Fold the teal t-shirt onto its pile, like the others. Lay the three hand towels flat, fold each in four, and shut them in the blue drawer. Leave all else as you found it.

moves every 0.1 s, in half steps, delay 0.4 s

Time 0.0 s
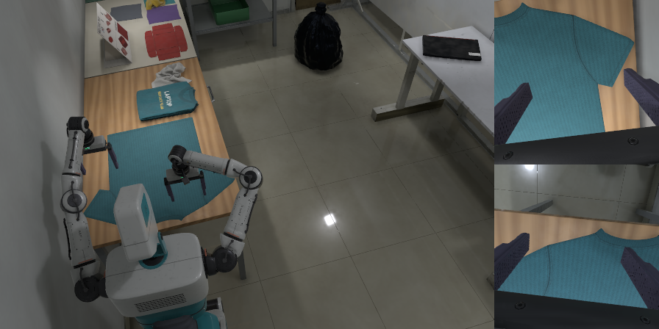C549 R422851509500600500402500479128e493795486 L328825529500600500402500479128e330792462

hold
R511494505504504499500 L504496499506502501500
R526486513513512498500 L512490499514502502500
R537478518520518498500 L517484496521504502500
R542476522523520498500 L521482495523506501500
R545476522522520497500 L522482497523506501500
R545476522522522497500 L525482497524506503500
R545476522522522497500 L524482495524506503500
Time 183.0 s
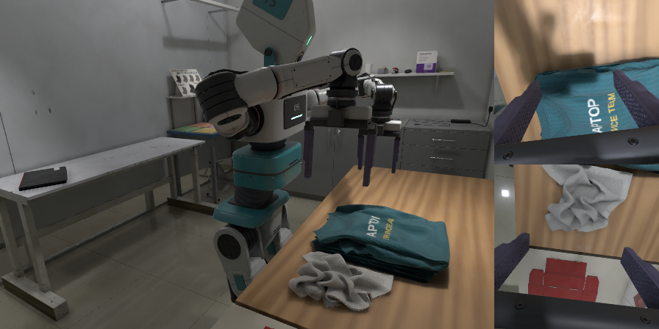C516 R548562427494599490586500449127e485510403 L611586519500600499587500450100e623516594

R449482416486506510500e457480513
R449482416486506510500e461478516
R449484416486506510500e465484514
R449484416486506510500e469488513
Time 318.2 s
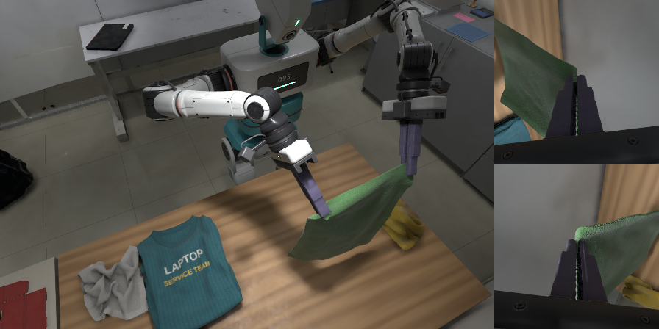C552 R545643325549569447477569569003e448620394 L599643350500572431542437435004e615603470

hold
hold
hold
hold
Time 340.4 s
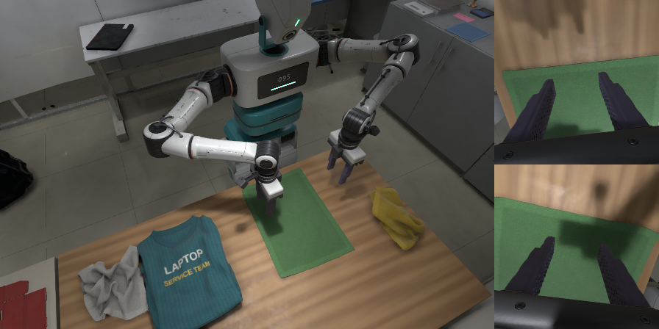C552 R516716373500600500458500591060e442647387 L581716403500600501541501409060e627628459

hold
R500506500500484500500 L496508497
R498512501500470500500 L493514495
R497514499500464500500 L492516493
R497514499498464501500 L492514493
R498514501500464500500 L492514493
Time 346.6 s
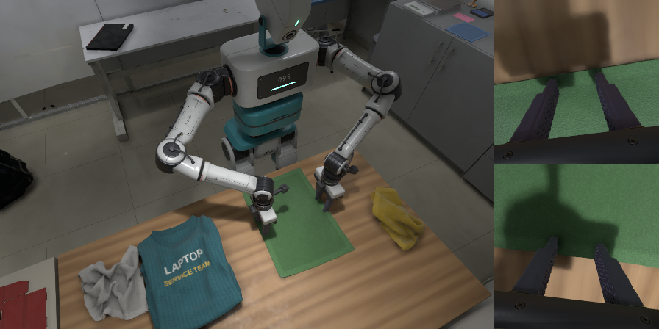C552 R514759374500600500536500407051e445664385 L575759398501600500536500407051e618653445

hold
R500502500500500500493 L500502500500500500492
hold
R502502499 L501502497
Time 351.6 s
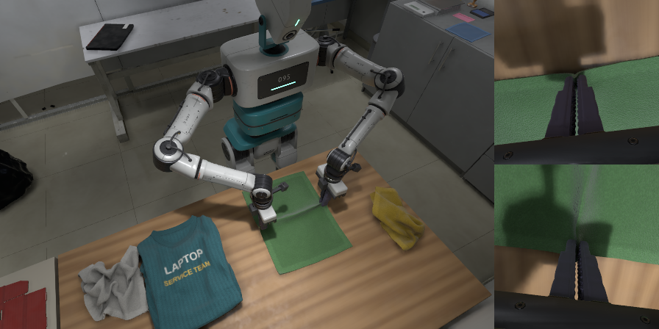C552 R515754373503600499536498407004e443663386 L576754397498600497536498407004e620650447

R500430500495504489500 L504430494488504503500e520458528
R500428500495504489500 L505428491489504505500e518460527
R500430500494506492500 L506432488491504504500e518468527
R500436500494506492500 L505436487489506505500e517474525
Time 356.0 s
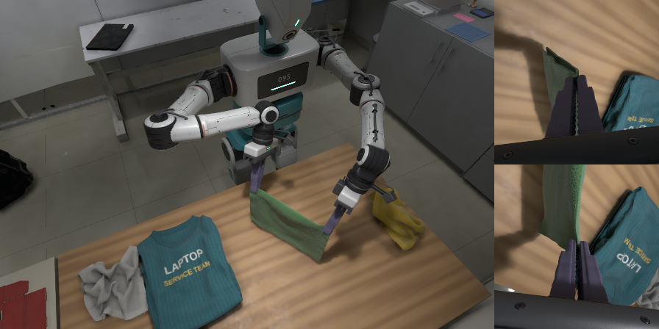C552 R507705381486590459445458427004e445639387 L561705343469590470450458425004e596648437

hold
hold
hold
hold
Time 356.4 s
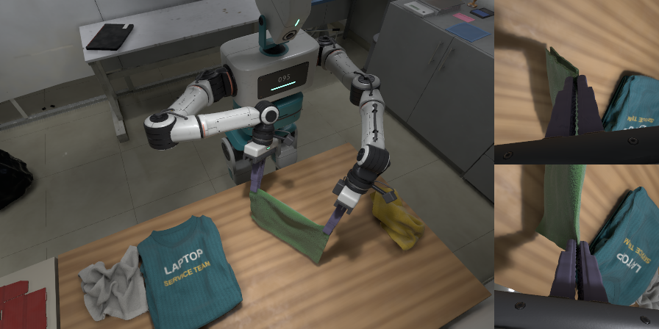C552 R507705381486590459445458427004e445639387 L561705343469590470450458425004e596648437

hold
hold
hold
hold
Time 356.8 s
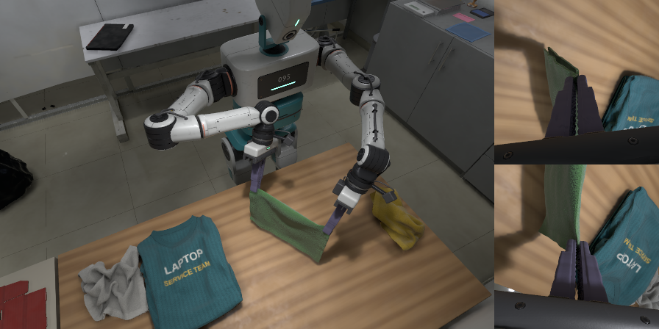C552 R507705381486590459445458427004e445639387 L561705343469590470450458425004e596648437

hold
hold
hold
hold
hold
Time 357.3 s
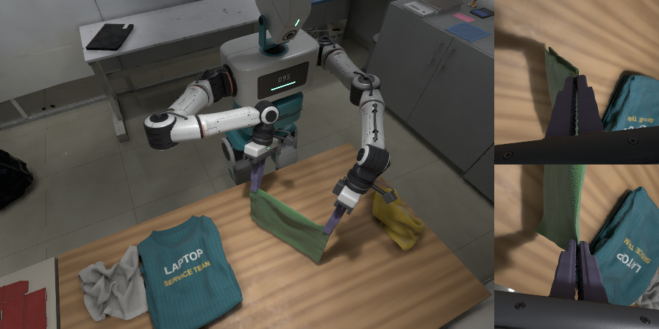C552 R507705381486590459445458427004e445639387 L561705343469590470450458425004e596648437

R501504502 L501502502
R506518508 L506516508499500498500
R511534514 L512534516498500496500
R517538521 L518540523496500497500
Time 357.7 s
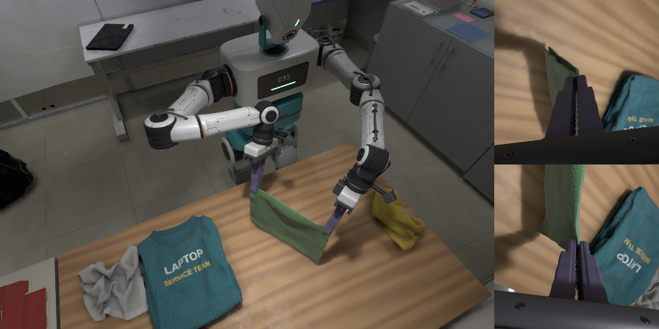C552 R507705381486590459445458427004e445639387 L561705343469590470450458425004e596648437

R518536529 L519536526496502497500e553502519
R524534535501500497500 L524534535501502497500e548494521
R529532542503500496500 L529532542503500496500e548498521
R533532546505500496500 L533532546504500498500
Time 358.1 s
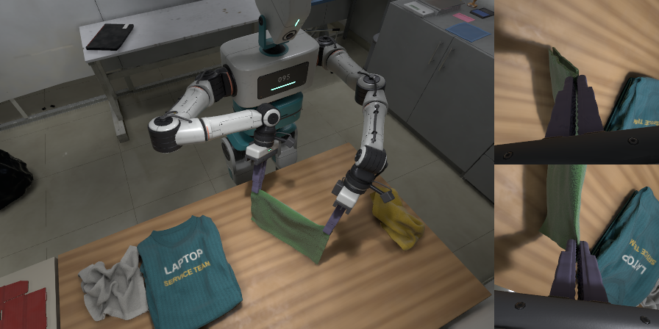C552 R509710383486590459445458427004e447641386 L562710345471591469449458425004e601649438

R534534548505500497500 L534532548505502497500
R534538548505500497500 L534536548505502497500
R533542544 L532542547505500496500
R530546543503500496500 L531548545
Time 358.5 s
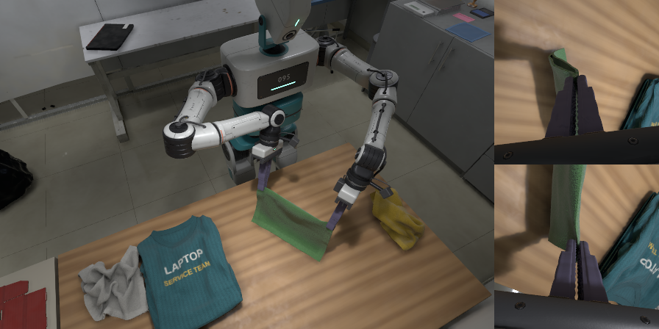C552 R514717392487591460445460427004e457644383 L568717353473591469448459425004e613648443

R531548545505500496500 L532550542504500498500e530508521
R532550542505500496500 L532550542505502497500
R531550541505500496500 L529548542505502497500
R529548542 L529548542505500497500
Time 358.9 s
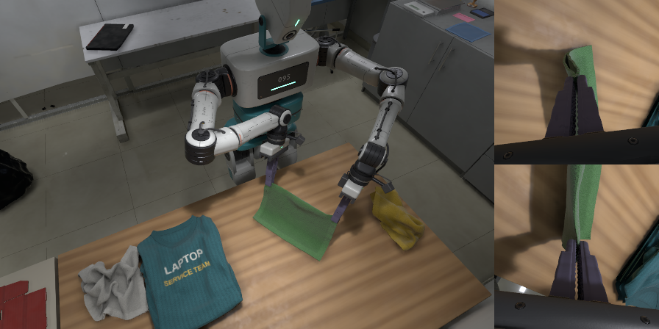C552 R522726402489592462444462426004e470649381 L575726364475593472447462424004e623650449

R529546542503500496500e553534514 L529548542
R529546542503500496500e549530514 L529546542503500496500
R528544540504500498500 L528544540
R527540538504500498500 L527542538504502498500
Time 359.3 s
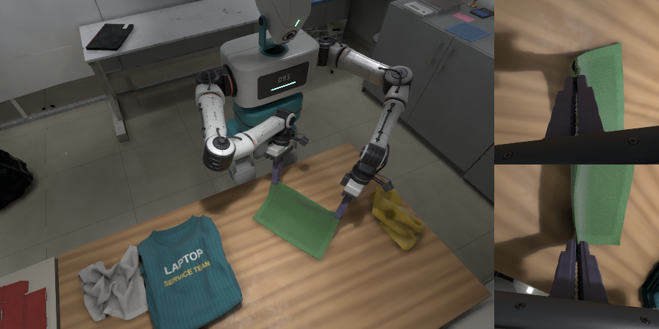C552 R528737411491593465444466425004e482657382 L582737373476594475446466423004e630653454

R526536536503500496500 L526536536504500498500
R524530535503500496500 L525530533503500496500
R522526532503500496500 L522526532
R521522530504500498500 L521522530504500498500
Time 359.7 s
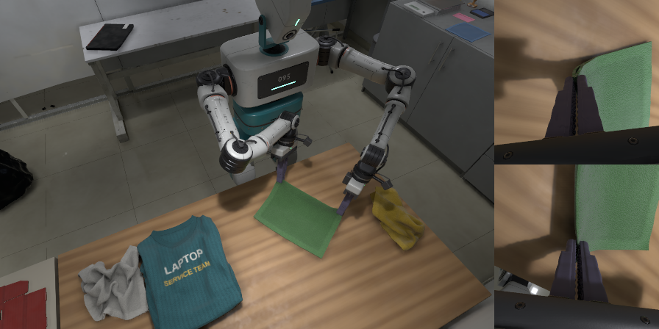C552 R534747420492594466443468424004e493665385 L588747382477595476446468422004e635656460

R520520528504498498500 L520520528505500497500
R519516526505500496500 L519516526e508496512
R518512523 L517514525
R510508515 L510508515502500499500
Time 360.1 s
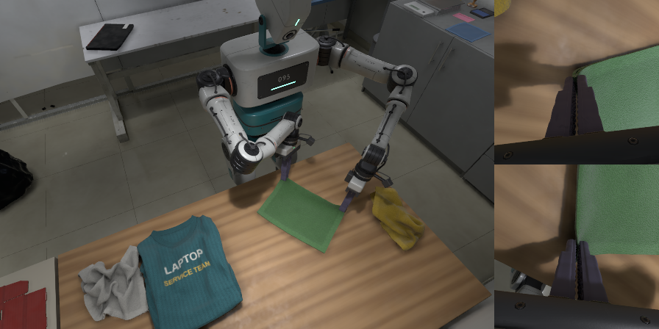C552 R540754427493594468443470424004e501671389 L593753389479595478445470422004e639659464

R503504505502498499500
hold
hold
hold
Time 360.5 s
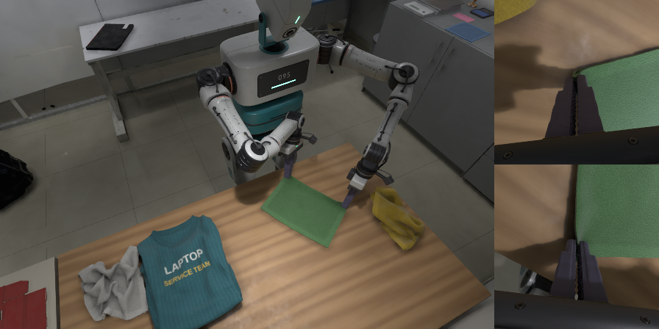C552 R544757433495595470442473423004e505674393 L597757395480596480445472421004e642659468

R504498505500500500510 L504500503500500500510
R506498508500500500522 L505498506500500500522
R506498508 L506498508
R503498505500500500536 L505498506500500500536
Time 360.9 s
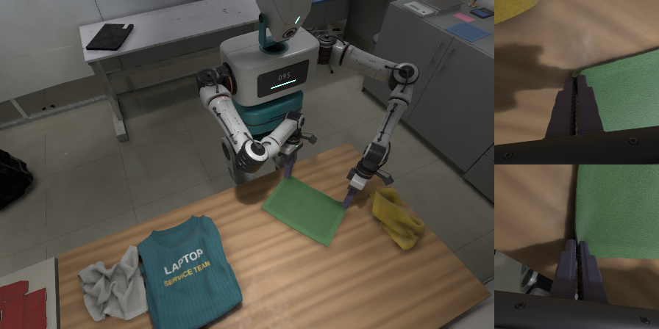C552 R544757433495595470443473422004e505674393 L597757395480596481445473421004e642659468

R502496504 L502496504
R500492500500500500520 L501490502500500500516
R500472491 L500472500
R498450483500500500505 L499450498500500500505
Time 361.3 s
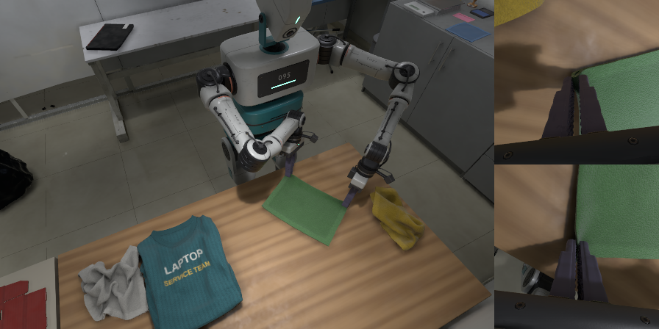C552 R545756434495595470443473422014e507675394 L598756396480596480445472421019e643659469

R498438477 L498438496
R495438471500504500500 L496438497
R491452471503512496500 L493452499503488501500
R489470472506522490500 L490472503505474502500
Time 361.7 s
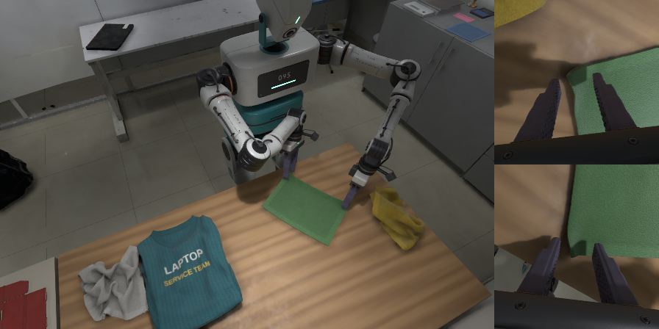C552 R545752433495595470443473422050e507673393 L599752396480596480445472421050e643657470

R484482472509528487500 L484482508508470503500
R481484469509528487500 L479484512506470504500
R478484468507528488500 L477484516505470502500e494476496
R476486469507528488500 L474486519505470502500
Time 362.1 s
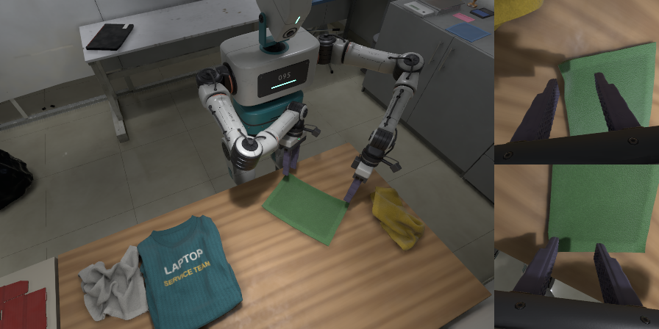C552 R543740427496596472438476426050e501666389 L598740396481596480451473417050e644652472

R474488468508528489500 L467486523506470504500
R473488467508528489500 L465488524506470504500
R473490467507528488500 L464490526506470504500
R474492468507528488500 L462492527508470503500
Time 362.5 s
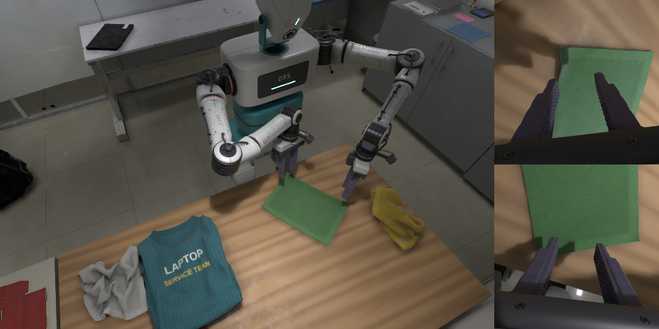C552 R539737421501598479421488440050e486665383 L593737399484597480472476407050e644648471

R476494469510528488500 L460494528508470503500
R477496471510528488500 L462496527506470504500
R481496474507528488500 L464496526506470504500
R484498477507528488500 L463498525506470504500e485486483
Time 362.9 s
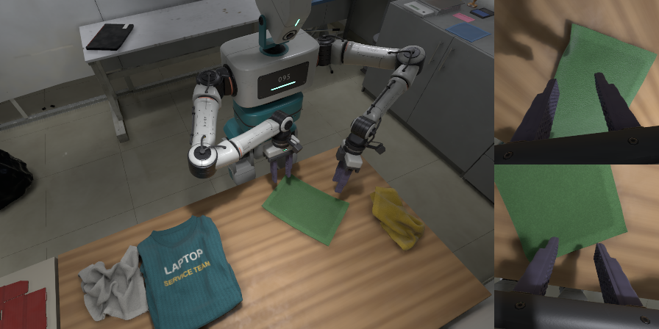C552 R532734413507599485408500460050e465665382 L584734405486597481497481402050e642644470

R486500480510528493500 L462500523504470503500
R487500482512528497503 L464500522502472504503
R487502482514528497500 L464502522500472504500
R487502482514528497500 L464502522500472504500
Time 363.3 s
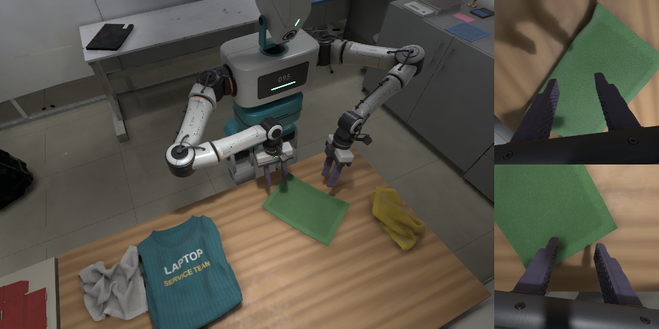C552 R529733407513599489403510478050e453666383 L577733410488598483517485403050e640642467

R488504484513528498500 L462502523500474504500
R489504486513528498500 L462504523500474504500
R490504485514528497500 L462506523500472504500
R490506485514528497503 L460506524499472503500e476498474
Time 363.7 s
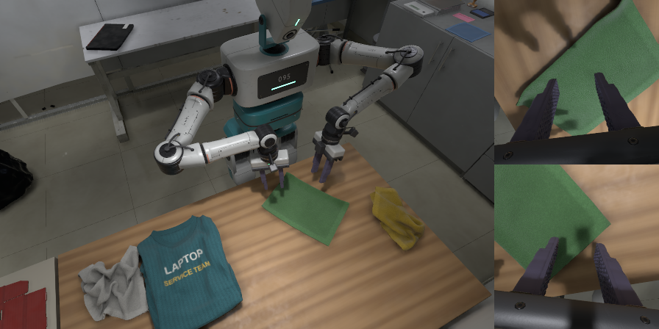C552 R526733403514599496401514501050e444666386 L569733415489598481538486409050e637640464

R491508486513528498500e479496508 L460506524499474503500e471500472
R492508488513528498500 L460508524500474504503e471508472
R495508489513528496500 L459510526500472504500
R494510492514526497500 L459512525500472504505
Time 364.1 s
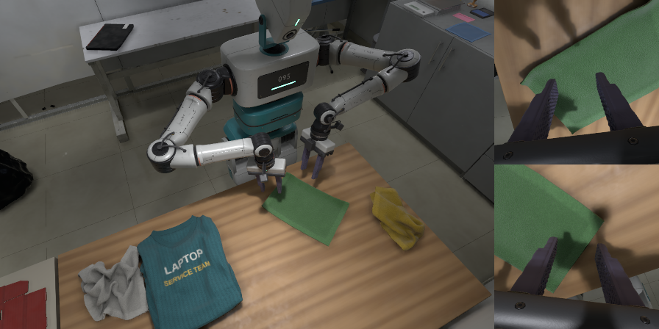C552 R523734400516599503404515524056e439667388 L560734420491597478557487419053e633641459

R496512491513526498500 L457512525500474504500
R497512493513526498503 L460512524500476504500
R498508496508516498500 L476508514499484503500
R499502498502506499500
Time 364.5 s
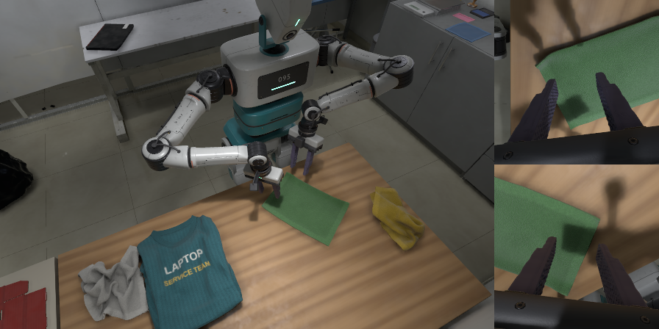C552 R521736397519598511413512547056e433667391 L550737426493597476574489434058e624643451

hold
L501500502
hold
L500500500
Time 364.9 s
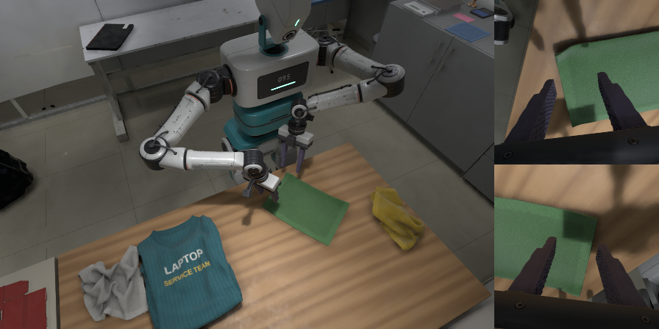C552 R521738396522597514419510559056e432668392 L545738429495597474582490443058e619646447

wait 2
R501518506498500501497 L496518497503500496500
R503534510496500502496 L493534495505500496497
R503540510495500503500 L493540495505500496500
R502538508493500503500 L494536496505500496500
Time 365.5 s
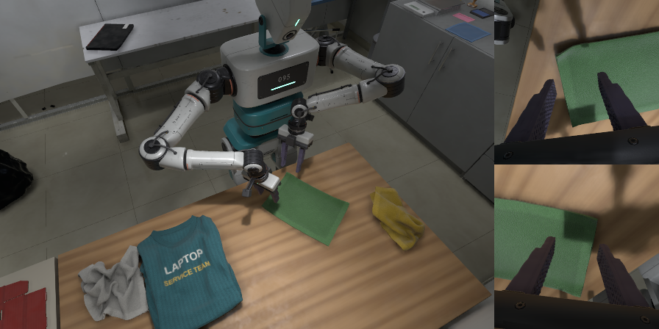C552 R521738396522597514420510559059e431668392 L545738429494597474582490443058e619646447

R500536509493500503500 L495534498505500496500
R500532504495502503497 L495532498505500496497e479514488
R499530503495502503500 L496530497505498497500e482512491
R501528502495500503500 L498528501505498497500
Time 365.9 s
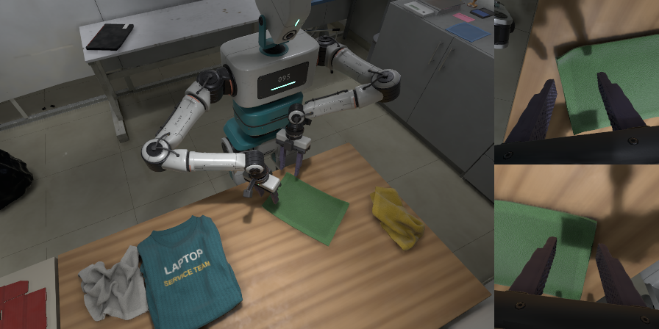C552 R521744397521597511420510559055e433670392 L544744429497597477581489443055e615650444

R501526502 L500526500503500496500
R500524500498500501500 L500524500
R500522500 L500522500
R500520500 L500518500
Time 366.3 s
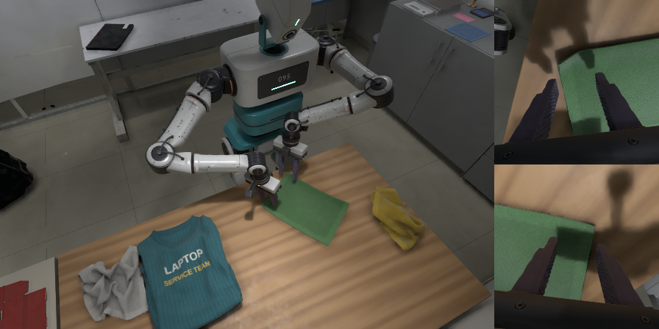C552 R521751399518598507420511559052e435673391 L543751428500598481581489443052e611654442

R500518500 L500518500
R500514500 L500516500
R500508500 L500508500
L500502500
